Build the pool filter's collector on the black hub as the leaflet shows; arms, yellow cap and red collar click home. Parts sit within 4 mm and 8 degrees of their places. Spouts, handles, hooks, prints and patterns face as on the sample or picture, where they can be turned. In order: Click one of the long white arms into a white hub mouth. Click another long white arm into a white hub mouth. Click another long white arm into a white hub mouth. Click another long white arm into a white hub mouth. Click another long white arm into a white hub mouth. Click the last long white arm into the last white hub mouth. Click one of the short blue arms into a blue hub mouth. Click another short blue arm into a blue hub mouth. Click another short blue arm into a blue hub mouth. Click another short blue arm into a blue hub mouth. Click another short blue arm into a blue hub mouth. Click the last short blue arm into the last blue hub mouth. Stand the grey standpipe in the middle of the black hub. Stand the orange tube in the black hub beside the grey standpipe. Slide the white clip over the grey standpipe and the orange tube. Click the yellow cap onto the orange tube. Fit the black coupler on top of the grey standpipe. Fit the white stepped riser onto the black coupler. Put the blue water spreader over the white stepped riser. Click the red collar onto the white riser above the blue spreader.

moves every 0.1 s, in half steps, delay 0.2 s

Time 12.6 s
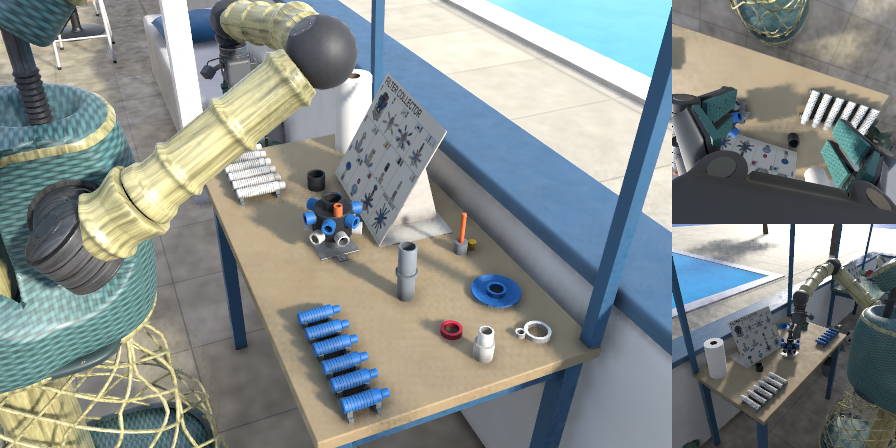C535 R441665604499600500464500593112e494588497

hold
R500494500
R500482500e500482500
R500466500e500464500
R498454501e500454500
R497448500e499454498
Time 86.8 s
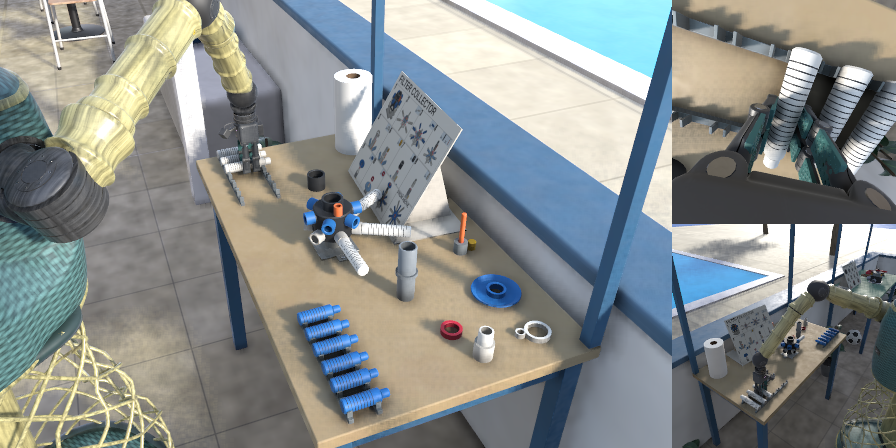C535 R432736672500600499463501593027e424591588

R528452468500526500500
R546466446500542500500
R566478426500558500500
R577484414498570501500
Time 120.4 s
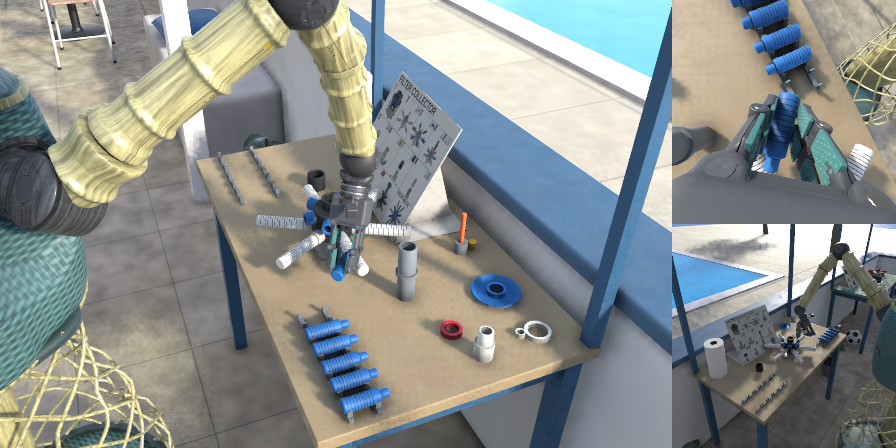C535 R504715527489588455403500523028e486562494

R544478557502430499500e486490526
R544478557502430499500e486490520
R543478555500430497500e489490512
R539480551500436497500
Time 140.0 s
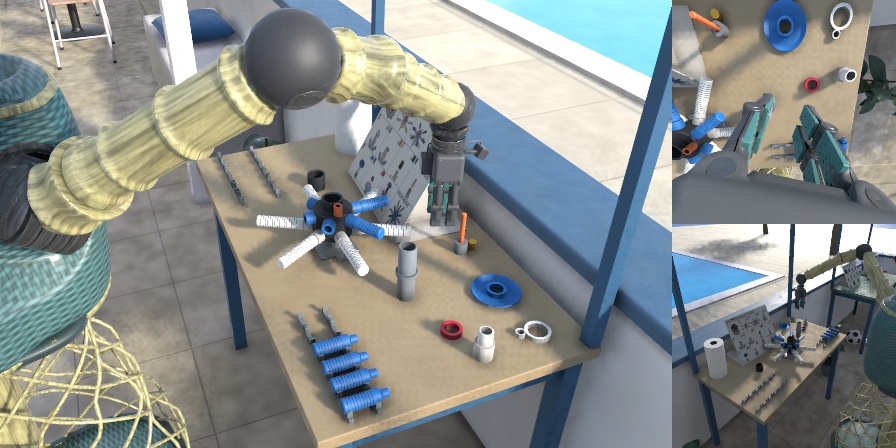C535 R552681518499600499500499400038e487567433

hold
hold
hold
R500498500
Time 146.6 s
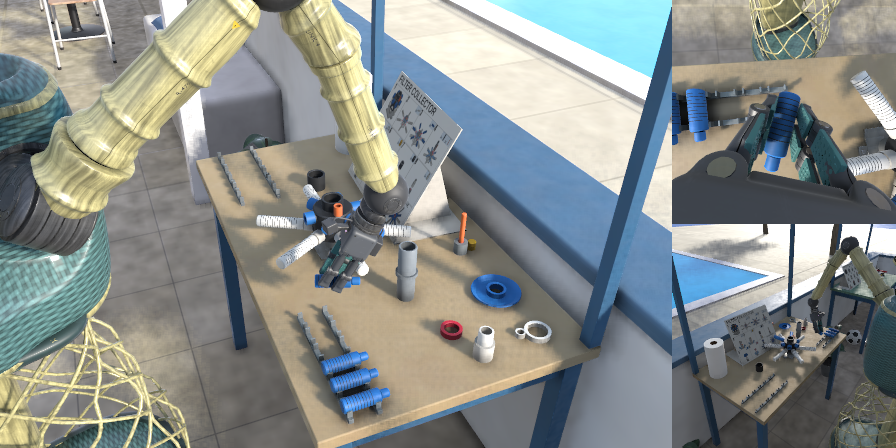C535 R496711514454589504511501599028e477551483

R503456619503556500500
R503456619500556500500
R505458621500556500500
R505462624502556499500
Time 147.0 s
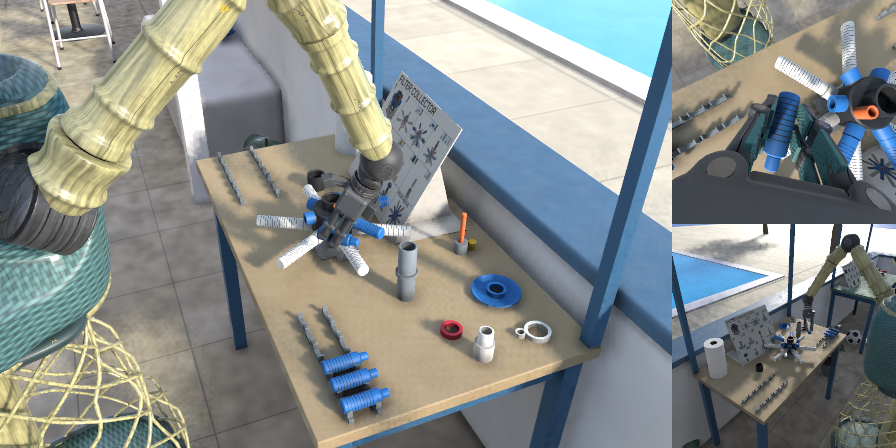C535 R497701540460589522551502586028e470546490

R505466624502556499500
R506468622502556499500
R506474625502558499500
R504484626502560499500
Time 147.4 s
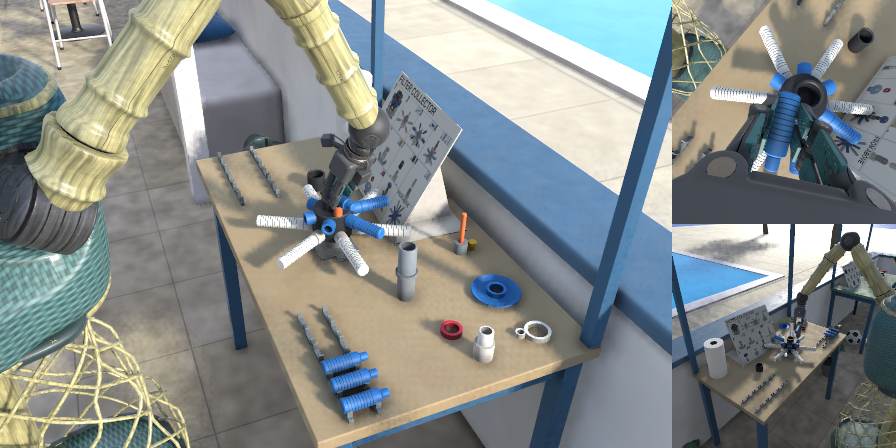C535 R498695563471589534578501563028e464543499

R505500624502558499500
R506516622502556499500
R505538615502552499500
R506558604502548499500
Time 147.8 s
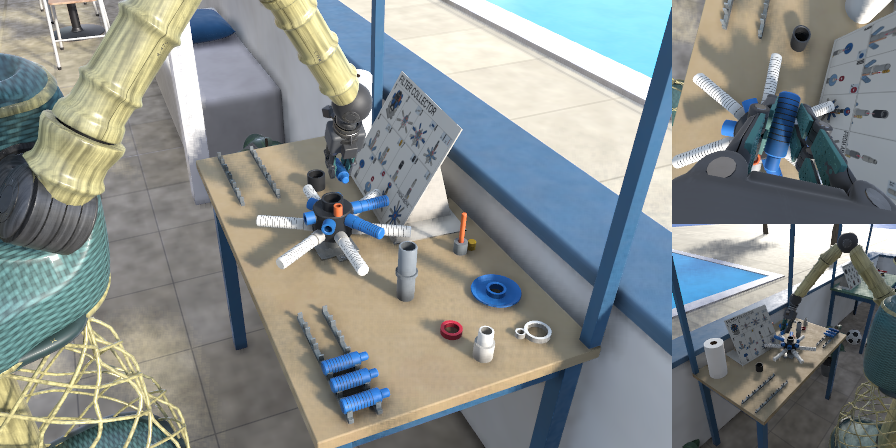C535 R500693594490590543598501520028e452544520

R505572581502540499500
R502574557502532499500
R500568527502520499500
R500558503502510499500
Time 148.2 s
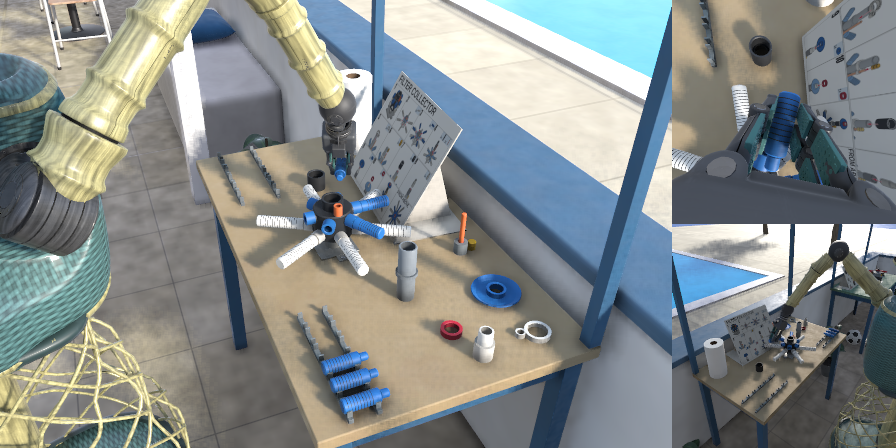C535 R501707612504590544599501490028e452555536

R499542493
R501526492500500500500
R499512496
hold
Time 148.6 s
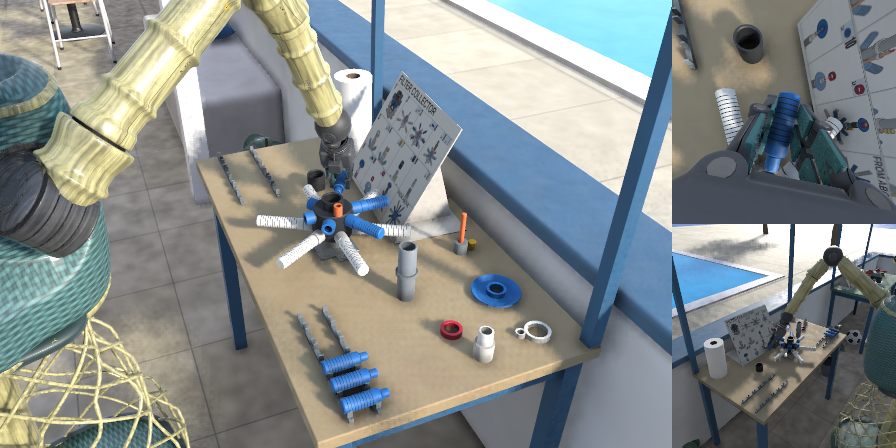C535 R501717612506589545599500485028e461562534

hold
hold
hold
hold
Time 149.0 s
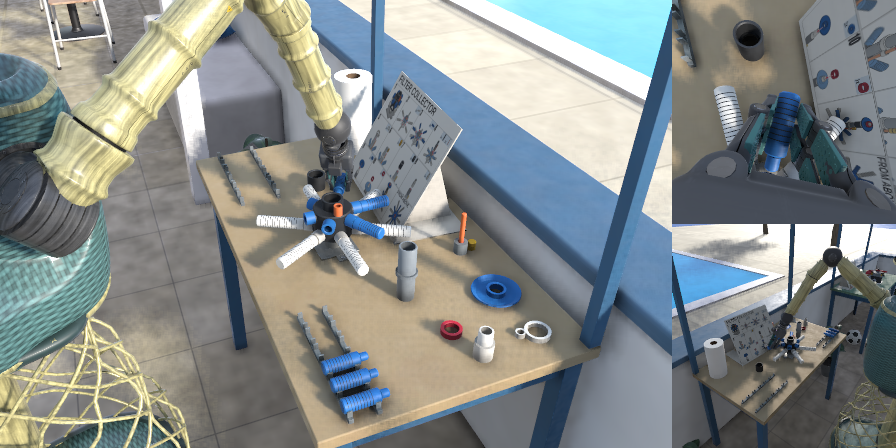C535 R500717612506589545599500486028e461562534

R499500493
R498500483
R497500476
R497498476
R495500476
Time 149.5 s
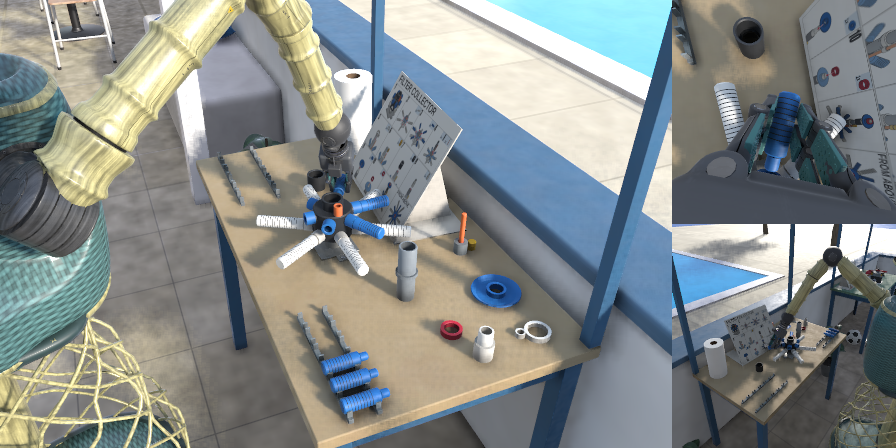C535 R500717610506589544599500486028e464562530

R496500477
R497500479
R497500481
R498502483
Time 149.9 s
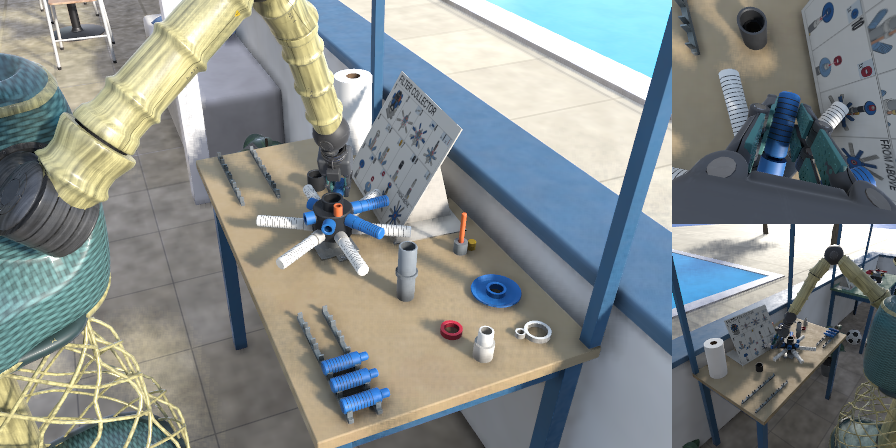C535 R499717605506589545599500486028e467561525

hold
R498502483
hold
hold
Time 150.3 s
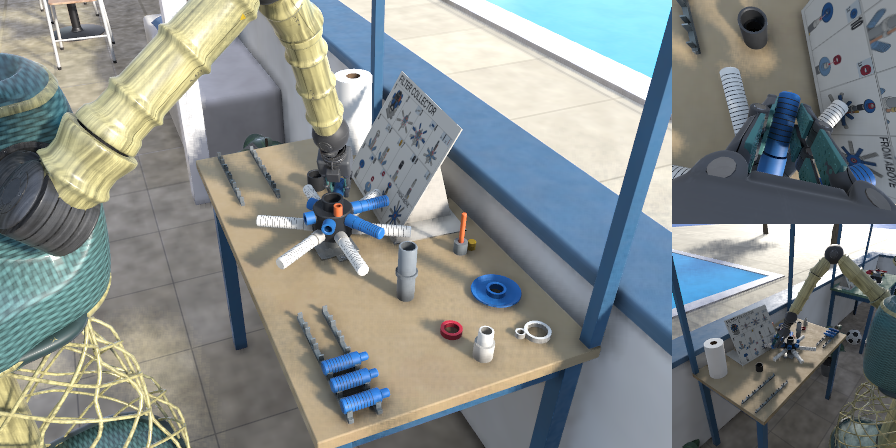C535 R499717605507589545599500486028e469561522

R501502492
R501502502
R501502504
hold
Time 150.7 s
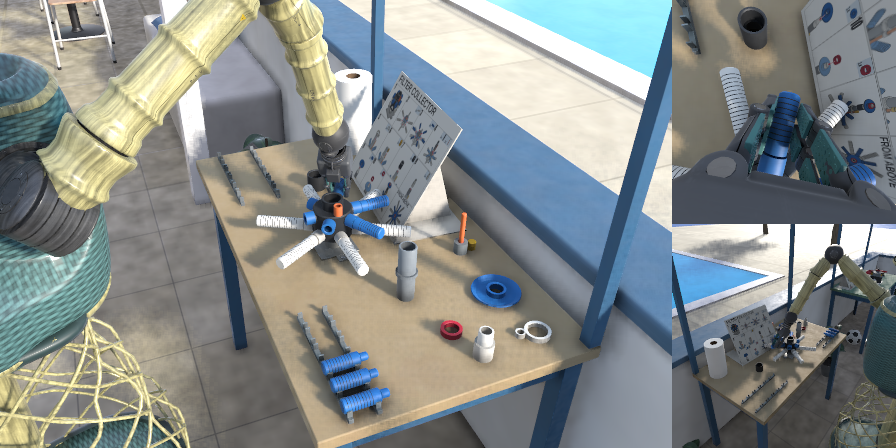C535 R499717605507589545599500486028e469561523

hold
R501502502
hold
hold
R500500503500500500510
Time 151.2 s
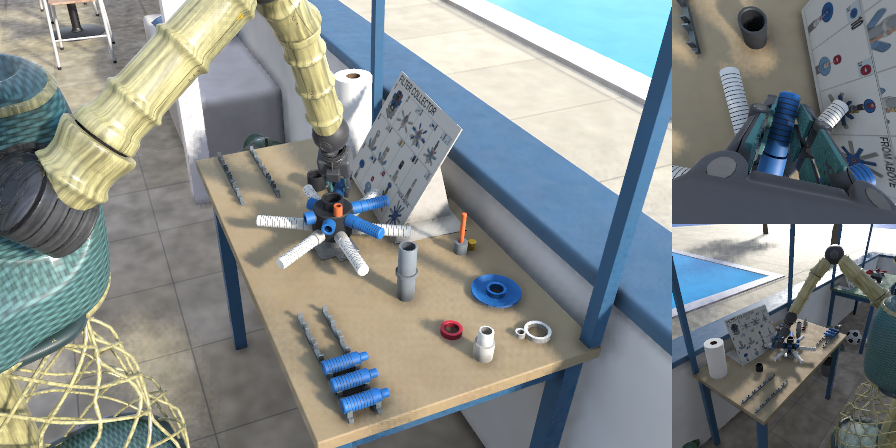C535 R499717605506589545599500486028e468561524

R500498500500500500509
hold
R498496501
R498488501
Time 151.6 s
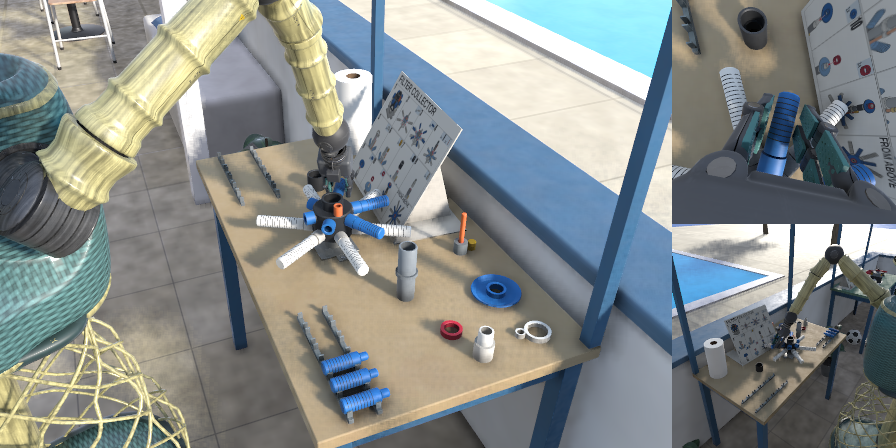C535 R499717605506589545599500486038e469561523

R500478500
R499458498
R498444494500498500497
R500440482500492500500
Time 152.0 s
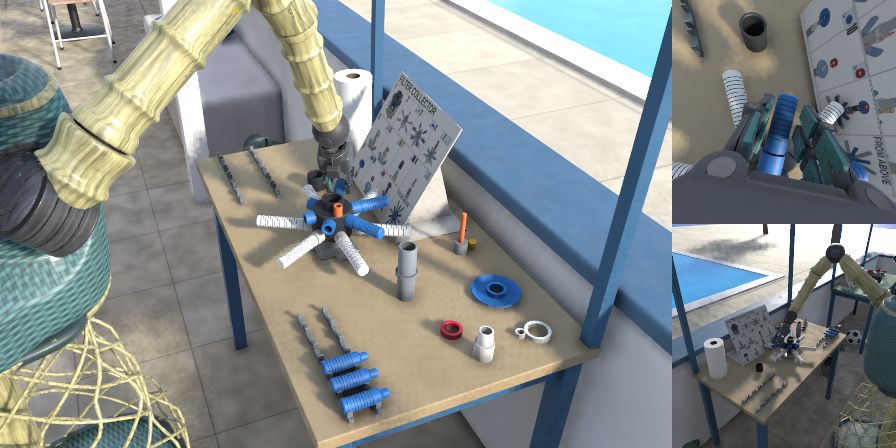C535 R499712605506589545599500486037e463557525

R499448469500486500500
R501464465500484500500
R502478466500484500500
R500482460500480500500
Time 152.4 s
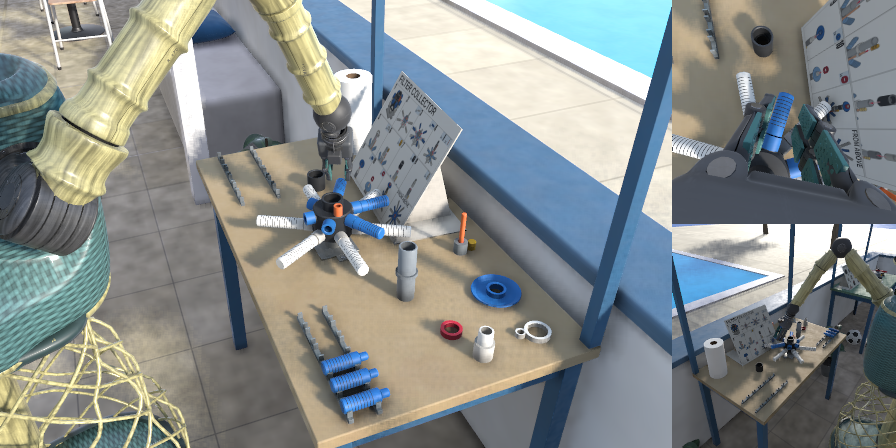C535 R499701599503589546600500494034e456548521

R498482446498476501500
R499478423498466501500
R501478404500456500500
R500486388500450500500
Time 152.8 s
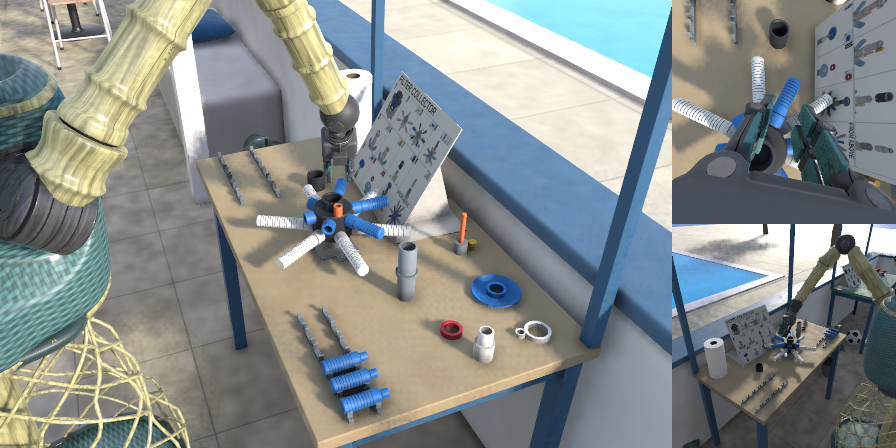C535 R499697590495589546600500510034e457545515

R501492377500446500500
R501500374498444501500
R500504375498442501500
R501512374497442500500
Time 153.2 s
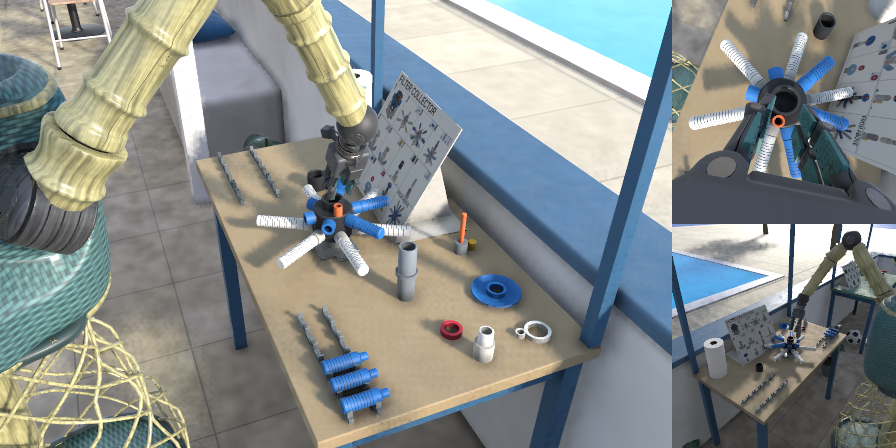C535 R499694561477589540586500550034e464542493

R501518374497444500500
R500522375498444501500
R500524375498442501500
R501528374497442500500
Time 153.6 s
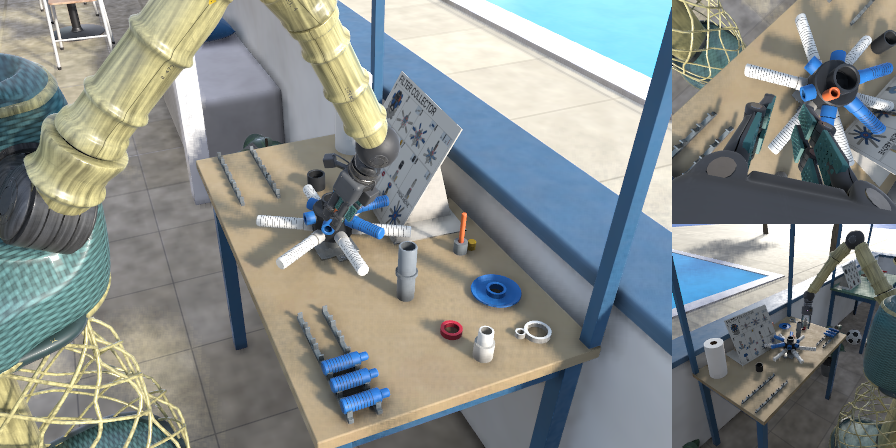C535 R499697534462588527558500581034e470543480

R501530374497444500500
R501530377497444500500
R501532377499444498500
R501532377499444498500
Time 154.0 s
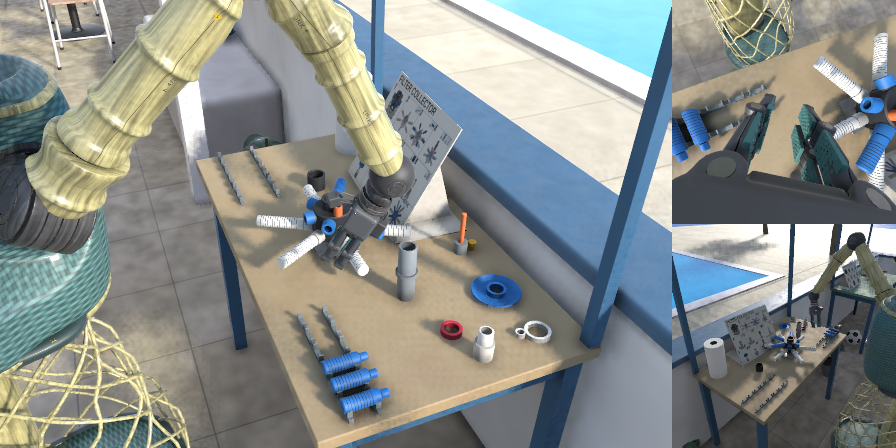C535 R499702510455588512525500597034e473546473

R502530378497444500500
R503530388497450500500
R503530407497456500500
R500534431499466498500
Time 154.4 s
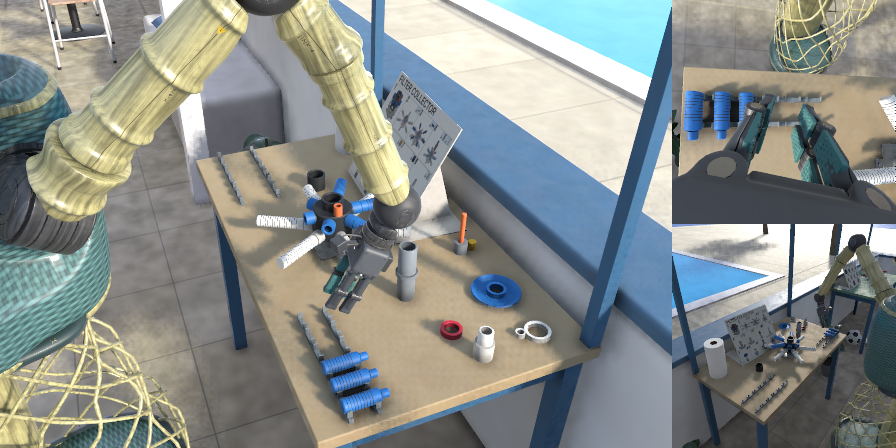C535 R499710481454588491481499598034e478550465

R500536455499478498500
R500532479
R500522494
R500512500499498498500
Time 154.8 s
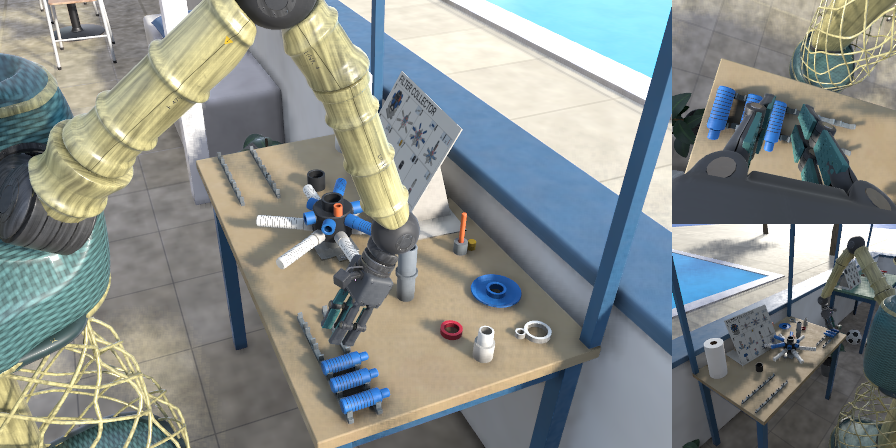C535 R499717470456588483464500593034e482554464

hold
hold
hold
hold
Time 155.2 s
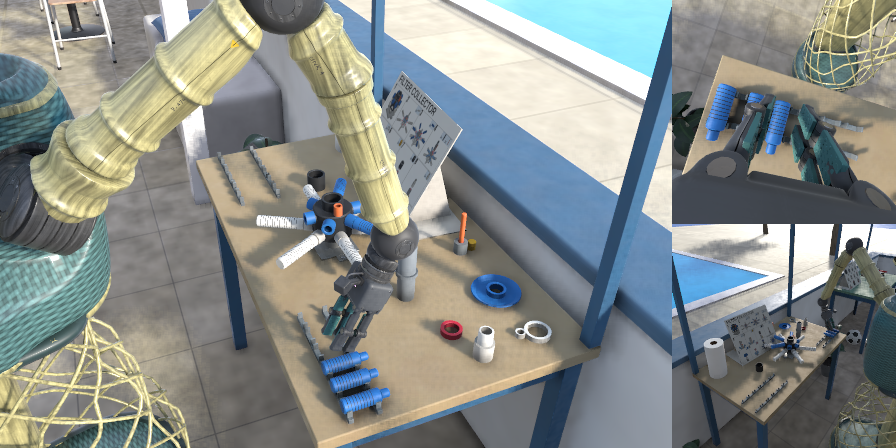C535 R499719470456588483463500593034e482555465

R500508500
R500520500
R498540501
R497554500
R499554498
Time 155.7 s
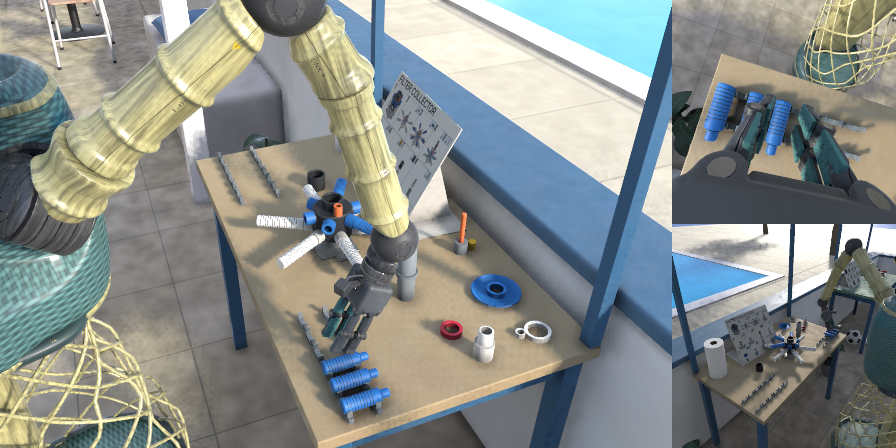C535 R500722470456588482463500593034e485559467

R500544500
R500532500
R498520501
R498510501
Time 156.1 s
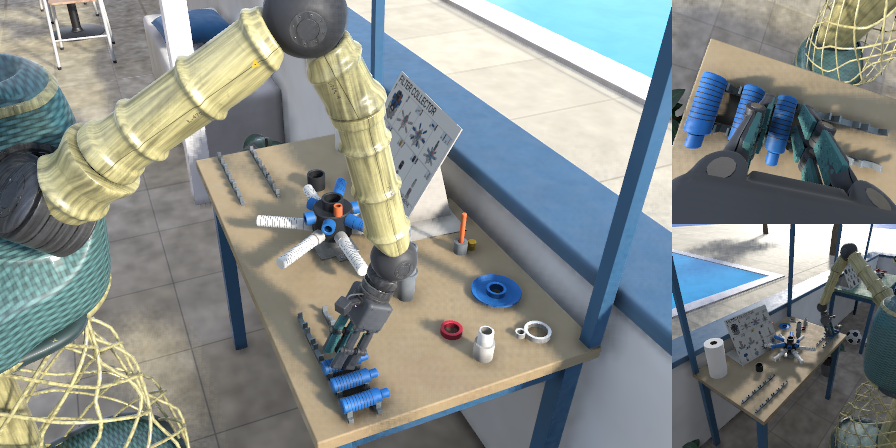C535 R499733470456588482463500593034e491567469

hold
hold
R498498501499500498466
hold
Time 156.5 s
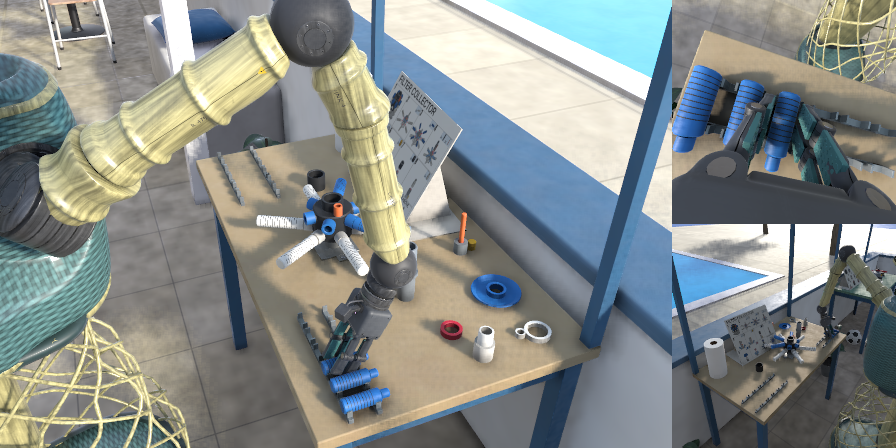C535 R499735470456588482463500593034e492568469

hold
hold
hold
hold
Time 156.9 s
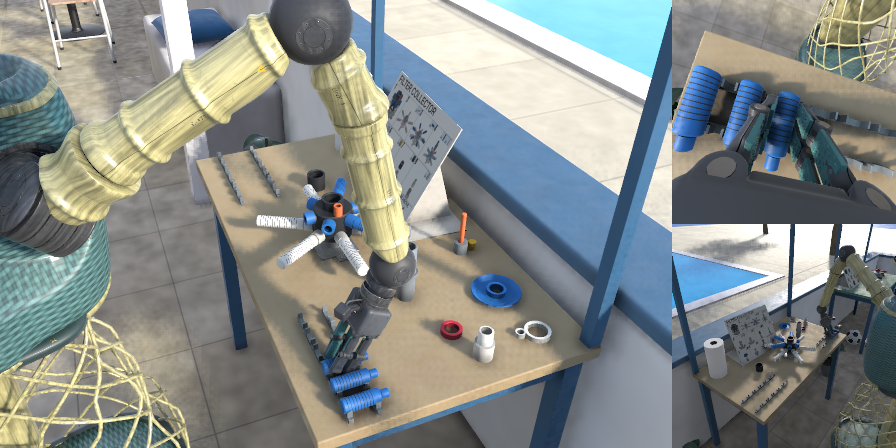C535 R499735470457588482463501593028e492567470

R500490500
R498478501
R498458504500502500500
R495444512
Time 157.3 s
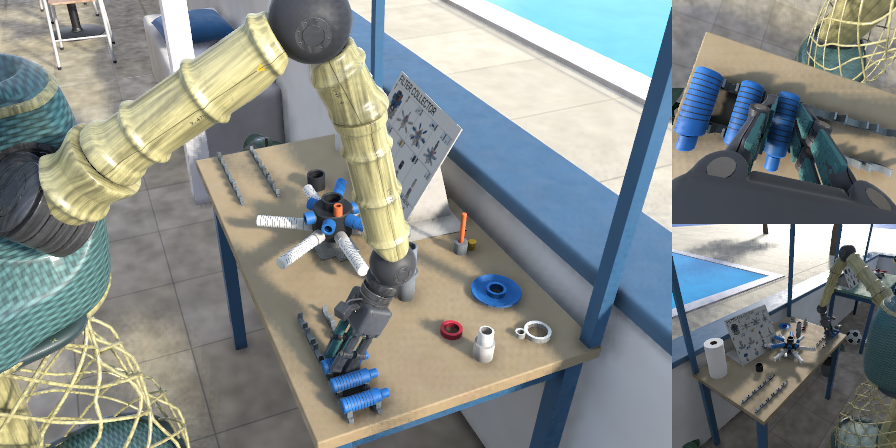C535 R499733470457588482463501593027e491567469

R491446535500508500500e470460499
R483458560500514500500e476470513
R477466586498518501500e478476527
R472468604500524500500e478478533
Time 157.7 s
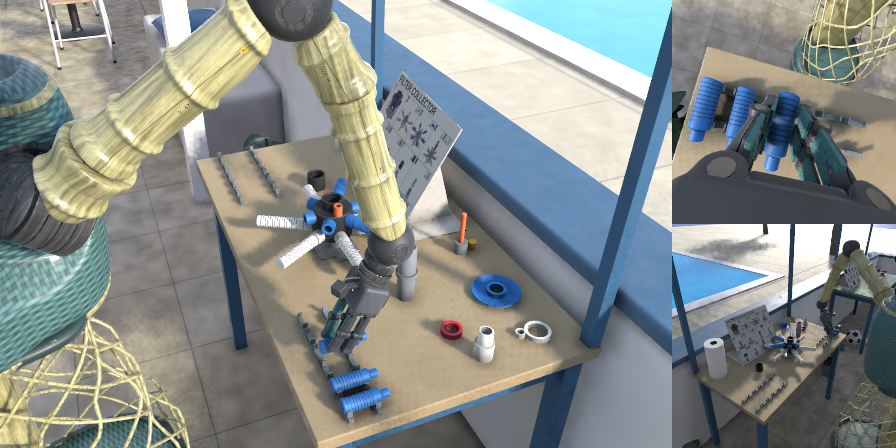C535 R497722477456589485469501595027e484557470

R468468616501526502500
R467468617501528502500
R468470616501528502500
R470470617503528500500
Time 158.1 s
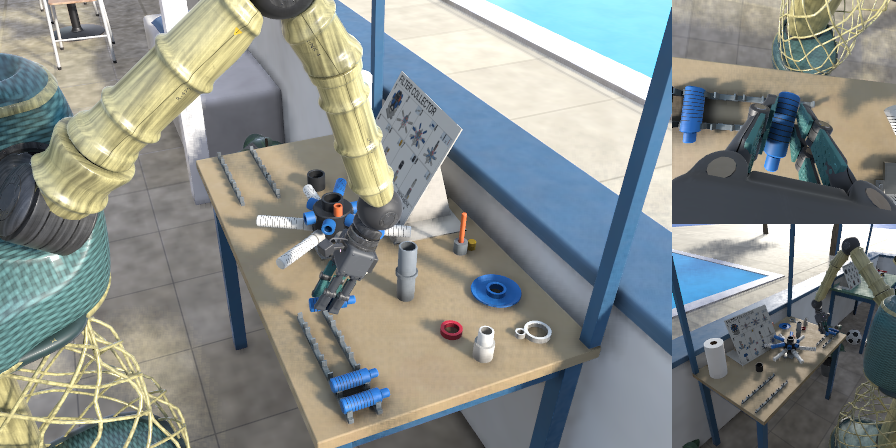C535 R492716498454589491484502599027e480553477

R470470617503528500500
R468470618503528500500
R468472618500528500500
R469474620500528500500
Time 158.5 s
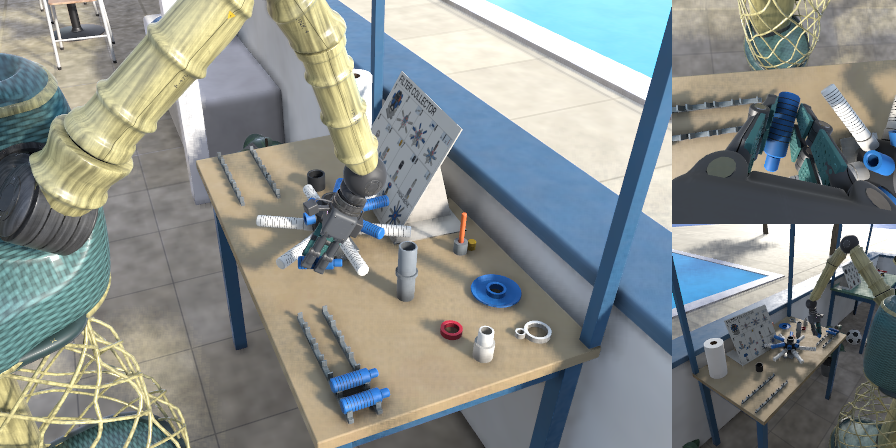C535 R485709526454589502507502600027e473549489

R469476620503528500500
R468476618503528500500
R468478618503528500500
R469482620503528500500
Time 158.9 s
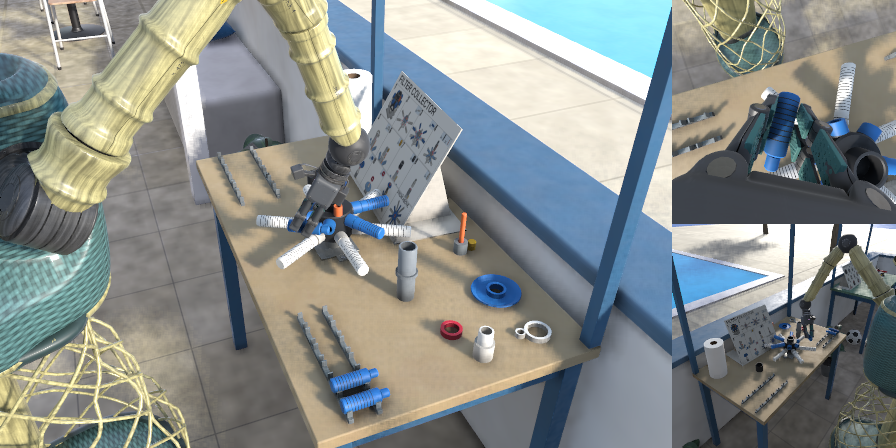C535 R478704552456589511527502596027e467546501

R471488621502528499500
R469494620502528499500
R470506617503528500500
R471518610503526500500
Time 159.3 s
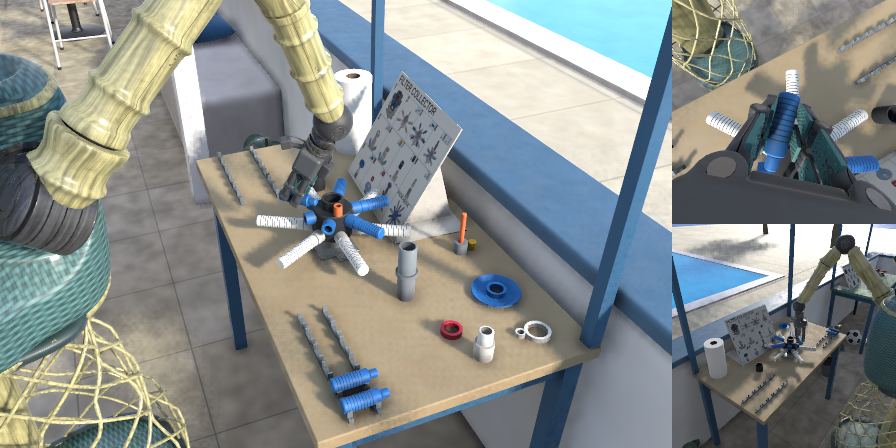C535 R472702575459589518544502590027e461546511

R480532589502522499500
R489544566502518499500
R498552537503512500500
R508552512
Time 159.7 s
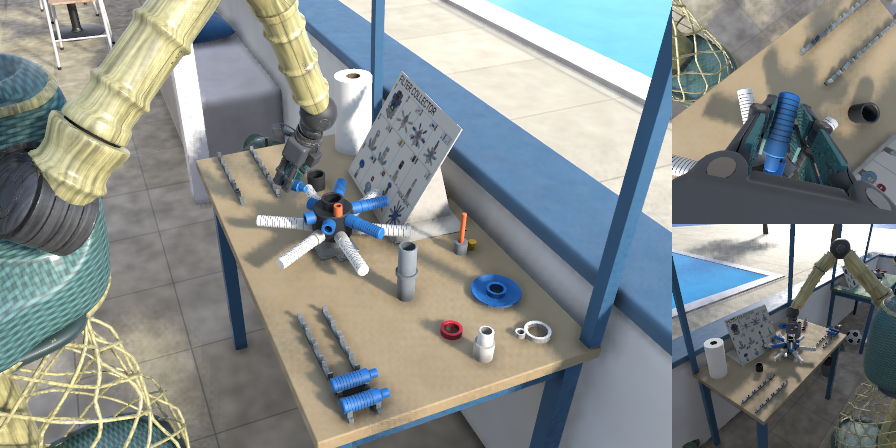C535 R467707596463589525559502581027e457551524

R510538499
R505524496
R502510499
hold
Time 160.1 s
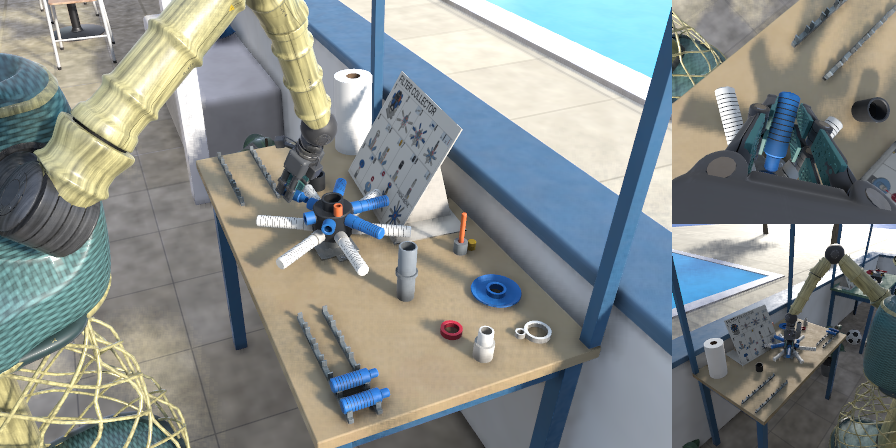C535 R468717599464589528562501579027e463560529

hold
hold
hold
R506500495
R514500488
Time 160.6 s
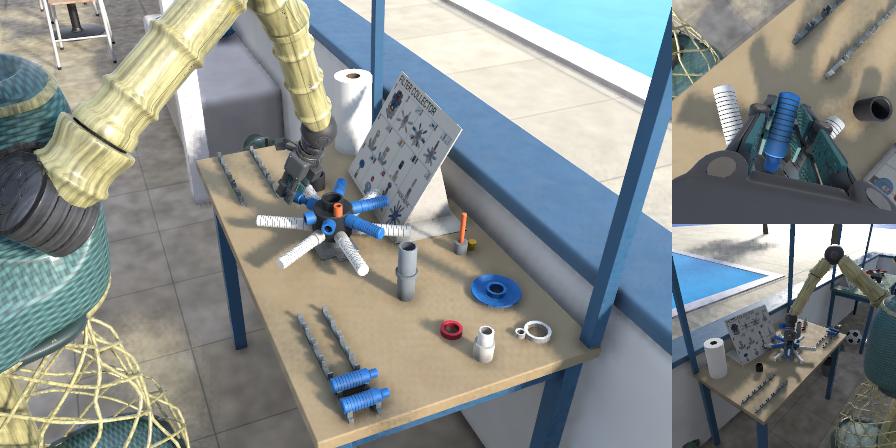C535 R468717599464589528562501579027e463560529

R517500486
R519500486
R519500486
R519500486
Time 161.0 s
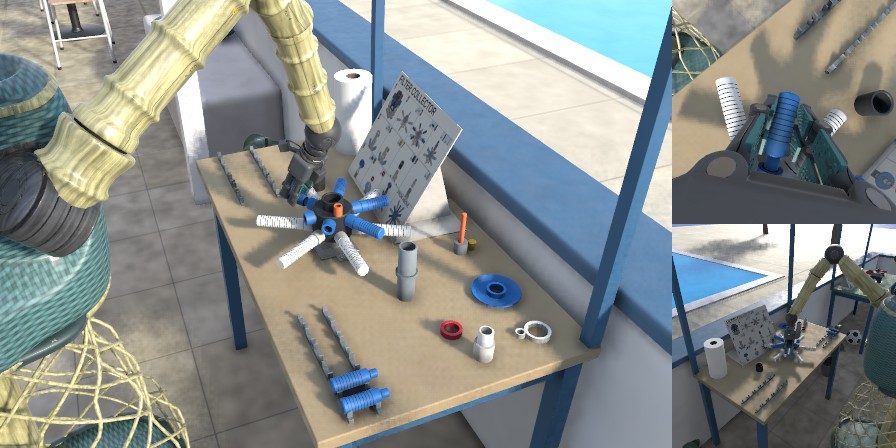C535 R472717596464589528562501579027e465560527

R517500486
R515500490
hold
R513502491
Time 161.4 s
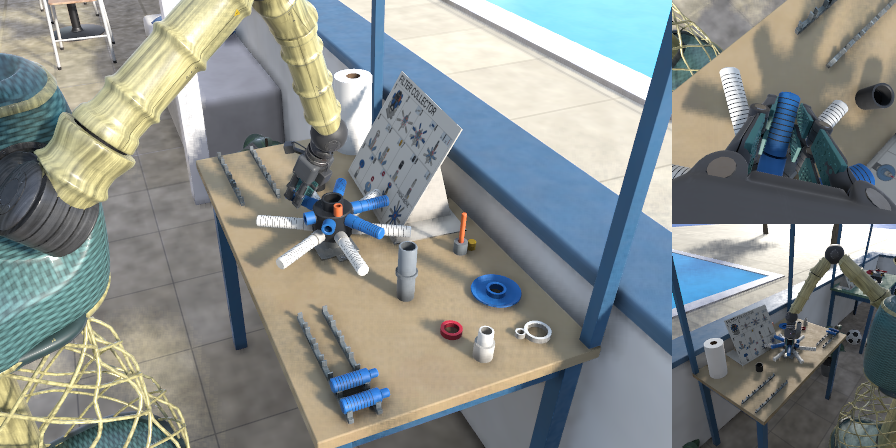C535 R474717594463589528562501579028e467560525

R515502490499500498500
hold
hold
R506502495
R500502500
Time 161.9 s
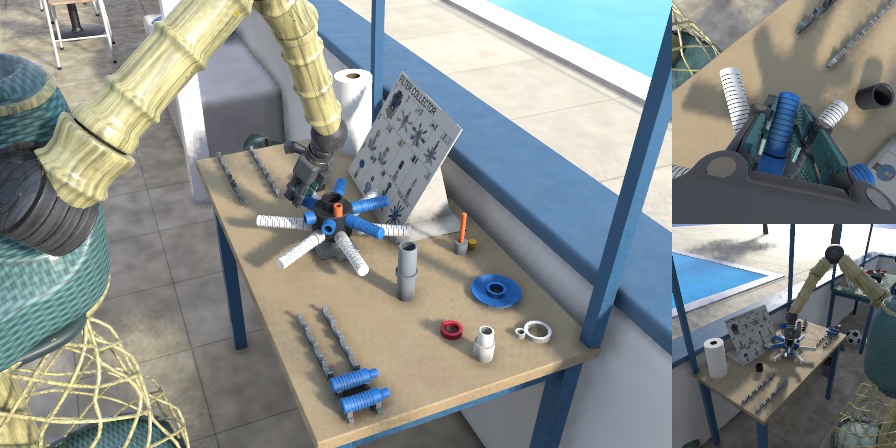C535 R474717594463589528562501579027e467561525

R498502501
R498502501
hold
R498502501
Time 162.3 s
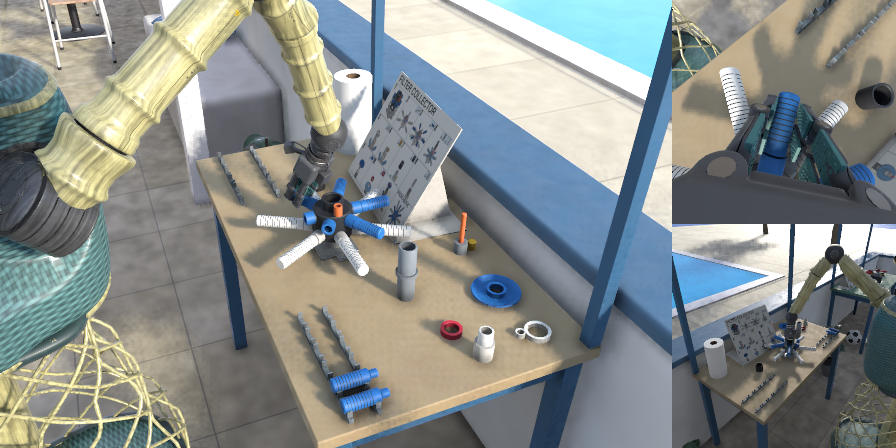C535 R474717594463589528562501579027e467560525

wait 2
R498500501500500500510
R498498501
R500498500
R500496500
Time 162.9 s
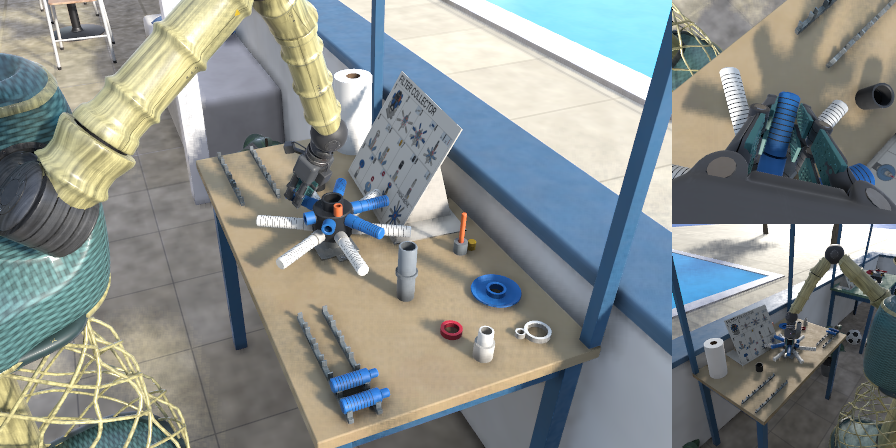C535 R474717595463589528562501579032e467560525

R500488500
R500476500
R500458497
R501444492500498500500
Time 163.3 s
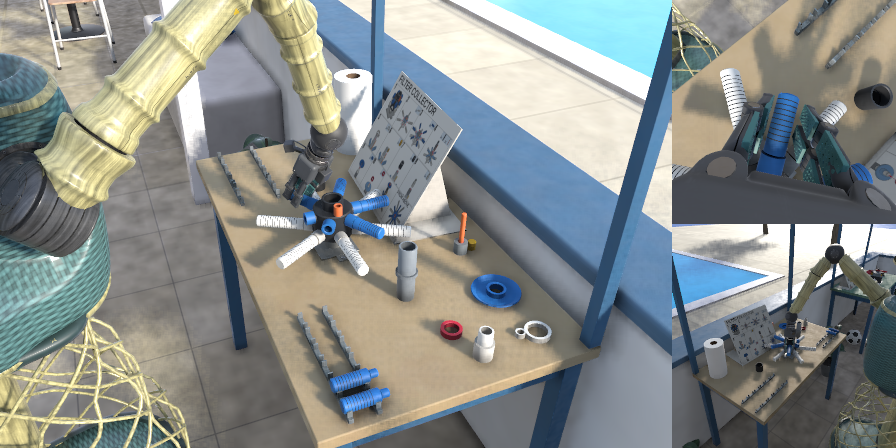C535 R474716595463589528562501579038e466559525

R503444479500496500500
R508456467500492500500
R510472462498492501500
R509486465498492501500
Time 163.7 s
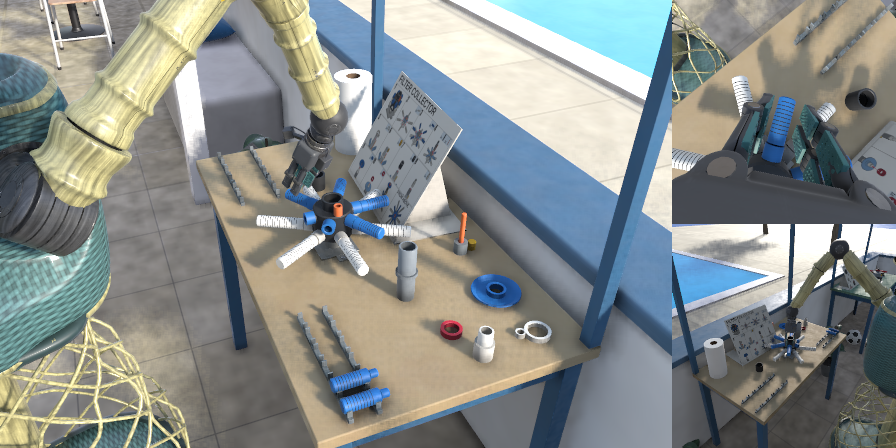C535 R474704591463589527560501580038e461550519

R509492455500490500500
R514490440500486500500
R520490416500480500500
R522492398500476500500
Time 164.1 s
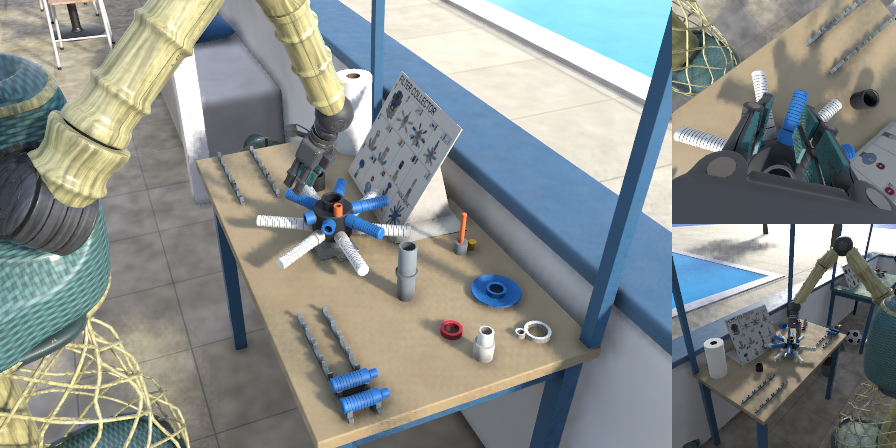C535 R476701584461589525555501583038e461548514

R525496385498476501500
R526498378498474501500
R527504376499472498500
R528508377499472498500
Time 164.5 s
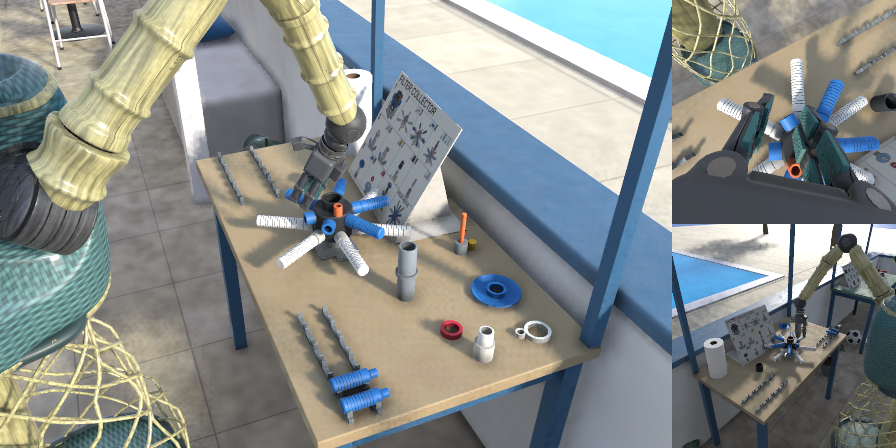C535 R482699559457588518539501592038e466545498

R528512377497472500500
R528514377497472500500
R528516377497472500500
R528518377498472501500
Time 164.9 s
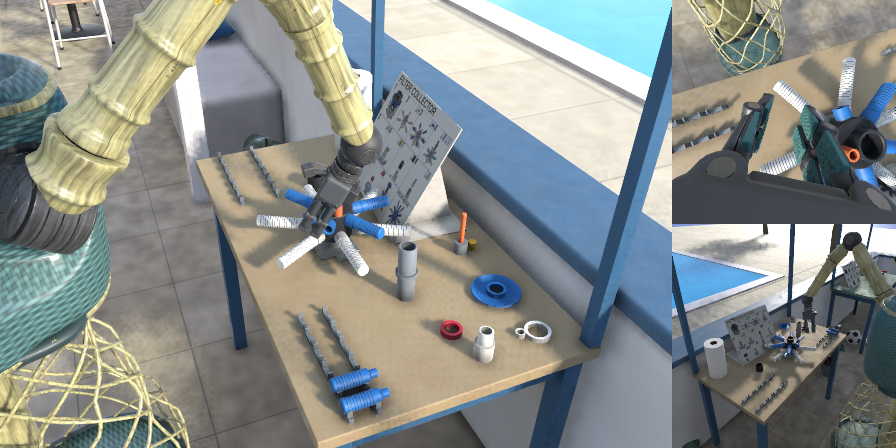C535 R487701532454589509520500598038e470544484

R529520379499470498500
R529520379499472498500
R528520377497472500500
R528520377497472500500
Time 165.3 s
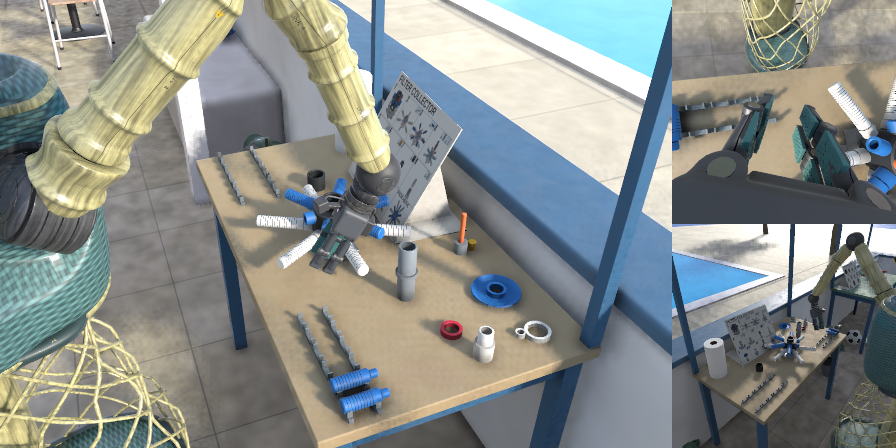C535 R493705506453588500499500600038e474546473

R529520379499472498500e516514454
R529520381499472498500e514514453
R526522390497474500500e514514464
R522522404496478498500e513516473
